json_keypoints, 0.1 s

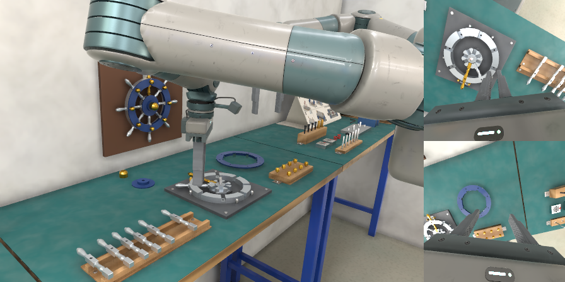R 607 -177 958, 0 0 -100, -36 -93 0, 87. L 517 247 843, 0 0 -100, -58 81 0, 16. Base. Camera -37 809 1186, 65 -71 -29, -73 -68 4
{"right": {"points": [606.9, -177.0, 1077.9, 626.6, -126.8, 958.1, 587.7, -226.2, 957.6]}, "left": {"points": [516.8, 247.5, 963.5, 506.1, 262.1, 843.5, 527.2, 232.8, 843.5]}, "base": [0.0, 0.0, 0.000]}

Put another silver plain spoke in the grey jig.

{"right": {"points": [607.0, -176.5, 1077.8, 626.7, -126.5, 957.9, 587.9, -225.9, 957.6]}, "left": {"points": [485.8, 294.1, 964.5, 478.5, 310.6, 844.5, 492.7, 277.5, 844.5]}, "base": [-0.2, -0.1, 0.000]}
